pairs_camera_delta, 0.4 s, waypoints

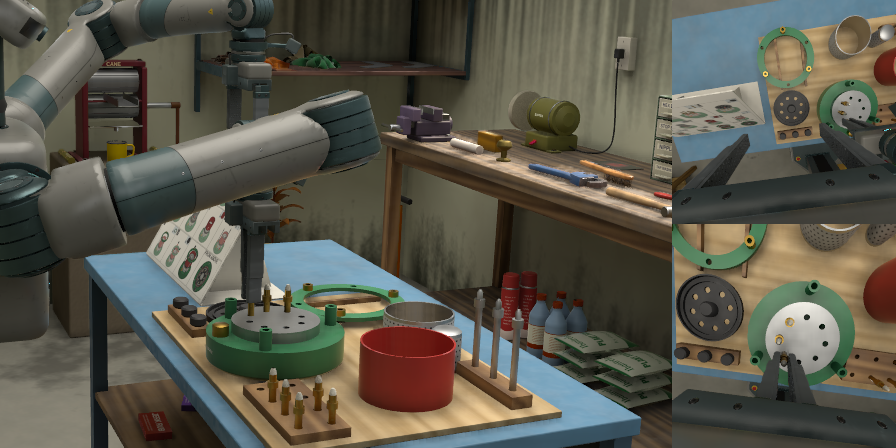R -143 117 1839, -4 98 22, 41 21 -89, 15. L -167 -135 2020, -4 97 22, 40 22 -89, 128. Base. Camera 646, 4 -97 -22

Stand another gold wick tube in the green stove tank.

R: position x=+0 y=+8 z=+2 rotation rx=+0.6 ry=+0.6 rz=+0.1 grip=-7 | L: position x=+0 y=+0 z=-1 rotation rx=+0.1 ry=+0.0 rz=+0.0 | base forward=+0 left=+0 turn_left=+0.0
